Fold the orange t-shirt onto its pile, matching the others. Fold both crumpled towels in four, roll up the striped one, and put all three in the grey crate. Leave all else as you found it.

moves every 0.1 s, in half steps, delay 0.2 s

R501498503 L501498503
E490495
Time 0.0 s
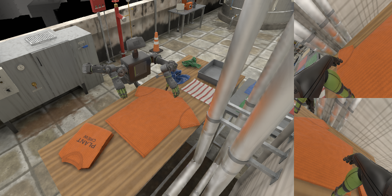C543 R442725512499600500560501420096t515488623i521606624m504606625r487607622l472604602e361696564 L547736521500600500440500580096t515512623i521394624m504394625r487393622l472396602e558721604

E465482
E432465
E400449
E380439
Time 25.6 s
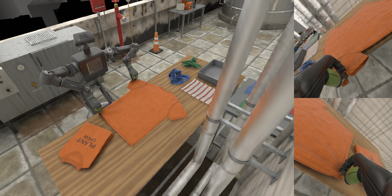C543 R383763504500600500571500429000t515551619i521555625m504555624r488551622l472553610e301674507 L452759607500600500429500571000t516454621i521441626m504444624r488447622l473445609e453712700

hold
hold
hold
hold
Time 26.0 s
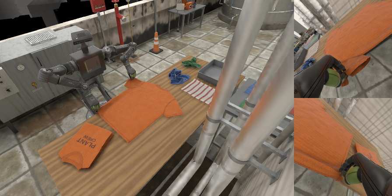C543 R381764505500600500571500430000t515551619i521555625m504555624r488551622l472553610e300674509 L450759609500600500429500571000t516454621i521441626m504444624r488447622l473445609e452713701

hold
hold
hold
hold
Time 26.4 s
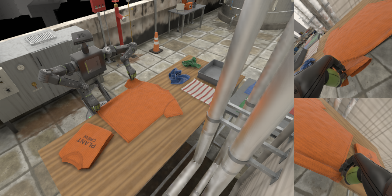C543 R381763506500600500571500430000t515551619i521555625m504555624r488551622l472553610e300674509 L450759609500600500429500571000t516454621i521441626m504444624r488447622l473445609e452713701

hold
hold
R498492499 L501486498
R499488497 L506474494
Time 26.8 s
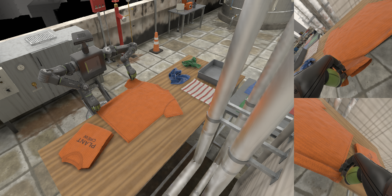C543 R381764505500600500571500430000t515551619i521555625m504555624r488551622l472553610e300674509 L450759609500600500429500571000t516454621i521441626m504444624r488447622l473445609e452713701

R501482494 L512460488
R502478492 L515452486
R503478490 L517450482
R505478491 L519454479
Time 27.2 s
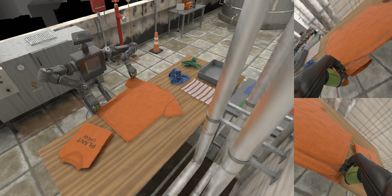C543 R382761504500600500571500430000t515551619i521555625m504555624r488551622l472553610e300673509 L452753607500600500429500571000t516454621i521441626m504444624r488447622l473445609e453712700

R506480490 L520458477
R509480489 L523460477
R510482487 L527462474
R513482487 L528464472
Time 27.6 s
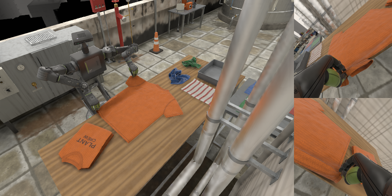C543 R384756502500600500571500430000t515551619i521555625m504555624r488551622l472553610e300669511 L458743602499600500429500571000t516454621i521441626m504444624r488447622l473445609e457712692

R514482485 L530468469
R514484485 L532470466
R514486485 L532474466
R516488484 L532480466499500497500
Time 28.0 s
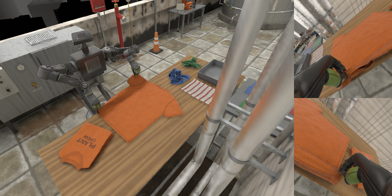C543 R387753498500600500571500430000t515551619i521555625m504555624r488551622l472553610e302667511 L465736595499600500429499571000t516454621i521441626m504444624r488447622l473445609e460713683

R516492484 L535486465
R515494483 L535488465
R515494483 L536488463
R516494481 L536490463e507494465
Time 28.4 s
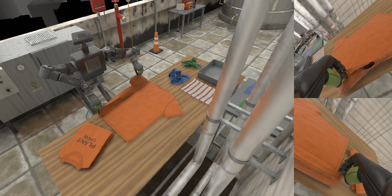C543 R391752495500600500571500430000t515551619i521555625m504555624r488551622l472553610e305667512 L473733587500600500429500571000t516454621i521441626m504444624r488447622l473445609e462713675

R517494482 L536494463
R516496484e513512494 L536496463
R515500483e509520489 L536500463
R514502480e511520490 L536504463
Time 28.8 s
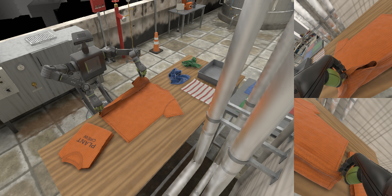C543 R395751491500600500571500430000t515551619i521555625m504555624r488551622l472553610e308668511 L481732578500600500429500571000t516454621i521441626m504444624r488447622l473445609e464712666

R515504483e516514493 L533510464498500496500
R516506484 L533514464
R516506484 L534516467497498498500
R514508485 L533520468497500498500
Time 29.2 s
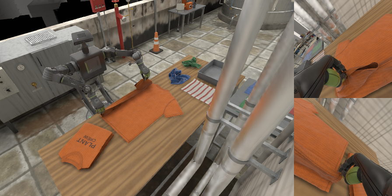C543 R399752487500600500571500430000t515551619i521555625m504555624r488551622l472553610e311671510 L490734570501600499429501571000t516454621i521441626m504444624r488447622l473445609e464713659

R513508487 L532522470496500495500
R513510487 L530524469
R513512487 L527528470498500496500
R513514487 L526534471496500495500
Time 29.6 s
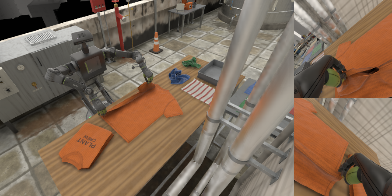C543 R402755483500600500571500430000t515551619i521555625m504555624r488551622l472553610e315673509 L497739563503600497429504571000t516454621i521441626m504444624r488447622l473445609e464715653

R512516488 L524536475
R512516488 L523536477495500497500
R509518489 L521540480
R507518492 L518542481498500496500
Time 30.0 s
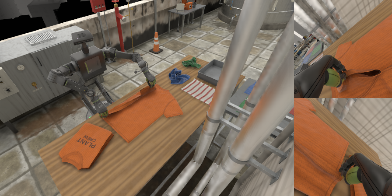C543 R405759480500600500571500430000t515551619i521555625m504555624r488551622l472553610e319676508 L503748556505600495429507571000t516454621i521441626m504444624r488447622l473445609e463719648

R507520492 L515544483
R506520494 L514544485
R503516495 L511536490498500499500
R501510498 L506526494
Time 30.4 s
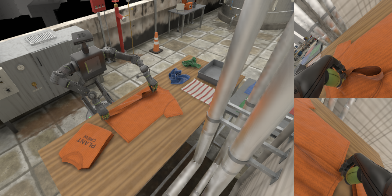C543 R407763478500600500571500430000t515551619i521555625m504555624r488551622l472553610e322678508 L507757553506600494430509571000t516454621i521441626m504444624r488447622l473445609e462722645

R500506500 L501512498
L499502502498500499500
hold
hold
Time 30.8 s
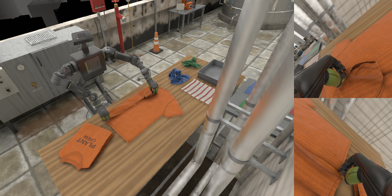C543 R408766478500600500571500430000t515551619i521555625m504555624r488551622l472553610e323680508 L508762551507600493430509571000t516454621i521441626m504444624r488447622l473445609e460725643

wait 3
R499498502e499510497 L497500501
R499502502 L498506499e500496496
L500512500
R497502501 L502512501
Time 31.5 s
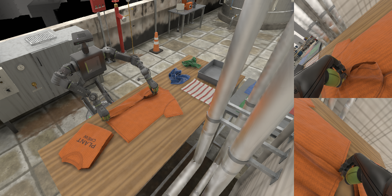C543 R408766478500600500571500430000t515551619i521555625m504555624r488551622l472553610e323681507 L508762551507600493430510570000t516454621i521441626m504444624r488447622l473445609e461725643

hold
L497500501
hold
hold
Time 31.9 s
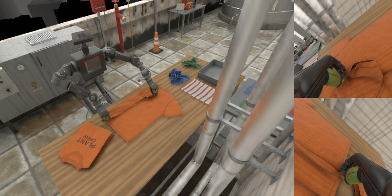C543 R408766478500600500571500430000t515551619i521555625m504555624r488551622l472553610e323681507 L509765551507600493430510570000t516454621i521441626m504444624r488447622l473445609e460725643

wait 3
Rt503511495i499488495m500496498r500502500l500502500 L499498502t502483491i499515494m500503498r499498500l500498500
Rt502494501i500500498m500505500r499511501l499507500 Lt501499499i500503498m500494501r499491501l499492501
Rt501475505i500510500m500515501r500516501l499518500 Lt500519503i500490500m500487502r500483500l498484501
Rt501470505i500515500r500518500l499519500 Lt499526503i500485500m500487501r500482500l500483500
Rt500475504i500517501m500513501r501511499l501514500 Lt499525503i500485501m500487501l501488499
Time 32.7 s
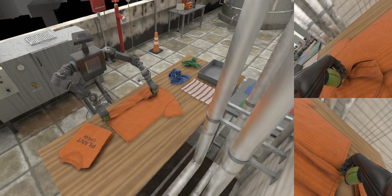C543 R408766478500600500571500430000t515544620i521557624m504561624r487561623l471562610e323681507 L509765551507600493430510570004t516458622i521439625m504438625r487438622l471436610e460725643

Rr500508499l502507499 Lt499512501i500493500r500494500l501493499
Lm500496500
hold
Rl500501500
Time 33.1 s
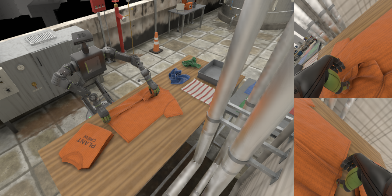C543 R408766478500600500571500430039t515520624i521574625m504574625r488574622l473576609e323681507 L509765551507600493430510570041t515481625i521426625m504426625r487425622l472423609e460725643

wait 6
L498498503
hold
hold
L497496501
hold
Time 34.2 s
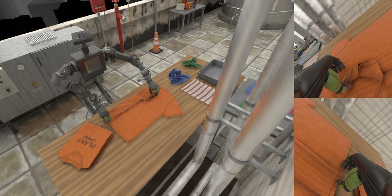C543 R408766478500600500571500430040t515519624i521574625m504574625r488575622l473577609e323681507 L509765551507600493430510570041t515481625i521426625m504426625r487425622l472423609e460725643

R499494502 L497494501
R498482503 L501482498
R498466503 L504468498
R494448506 L502454497
R491438511 L501444498502500501500
R486432515 L501444503503500502500
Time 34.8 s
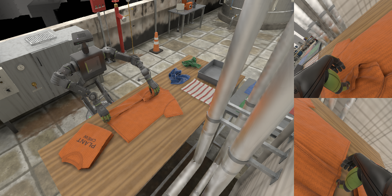C543 R407762478500600500571500430040t515519624i521574625m504574625r488575622l473577609e321678508 L509760551507600493430510570041t515481625i521426625m504426625r487425622l472423609e461723642

R483432518 L501446505503498502500
R479436524 L501452505502500504500
R474440529 L500458507502500504500
R475452527 L500468507
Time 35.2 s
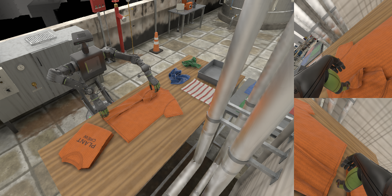C543 R405749480500600500571500430040t515519624i521574625m504574625r488575622l473577609e316672509 L510750551506600495429508570041t515481625i521426625m504426625r487425622l472423609e461718640

R481466521 L500478504502500501500
R488482512 L500490504
hold
R500498500
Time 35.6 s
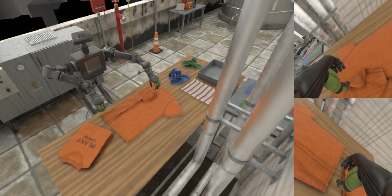C543 R400738486500600500571500430040t515519624i521574625m504574625r488575622l473577609e309666512 L510743552504600496429505570041t515481625i521426625m504426625r487425622l472423609e462715639

hold
L499496502
R497498505
R493500508503500499500
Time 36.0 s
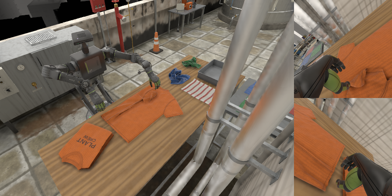C543 R400738486500600500571500430040t515519624i521574625m504574625r488575622l473577609e309666512 L510743552503600496429505570041t515481625i521426625m504426625r487425622l472423609e462715639

R489504510507500500500
R489508514511500502500
R485512521514498504500
R481514528519498504500
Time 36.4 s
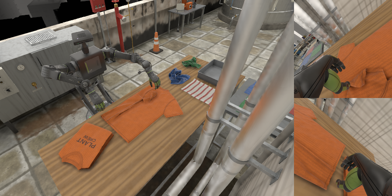C543 R398739487500600504571503430040t515519624i521574625m504574625r488575622l473577609e307667511 L510743552504600496429505570041t515481625i521426625m504426625r487425622l472423609e462715639

R476514532522498502500
R467510529525498501500
R451496508523504497500e454512499
R436480474511512493500e436506506
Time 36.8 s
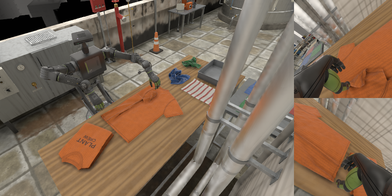C543 R394742494497598518572514432040t515519624i521574625m504574625r488575622l473577609e302670510 L510743552504600496429505570041t515481625i521426625m504426625r487425622l472423609e462715639

R425468442500520488500e421508511
R415466428496524486500e415514515
R410470428496524484500e412520520
R410480435499524483500e413532521
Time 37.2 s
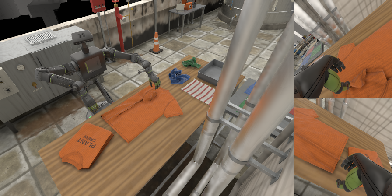C543 R380738486506597524565515426040t515519624i521574625m504574625r488575622l473577609e285672512 L510743552503600496429505570041t515481625i521426625m504426625r487425622l472423609e462715639

R413490446500524481500e417544523
R419500457503524479500e421556523
R428510469505520475500e428570523
R444522481508516475500e438580522
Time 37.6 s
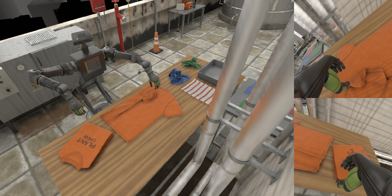C543 R362734472525595521552505415040t515519624i521574625m504574625r488575622l473577609e266682517 L510743552504600496429505570041t515481625i521426625m504426625r487425622l472423609e462715639

R465532493509512473500e455588517
R488538500509510473500
R508538502507506476500e487602506 Le500500496
R520536498502504480500e503592502
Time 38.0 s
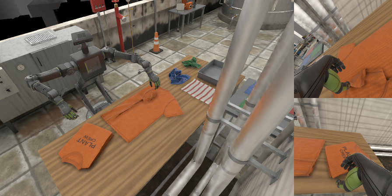C543 R352740468546586523542502409040t515519624i521574625m504574625r488575622l473577609e255703522 L510743552504600496429505570041t515481625i521426625m504426625r487425622l472423609e462715639

R536530494497502482500e517590499
R554528499496500484500
R575520507494496483500
R594510514491492483500e562576481
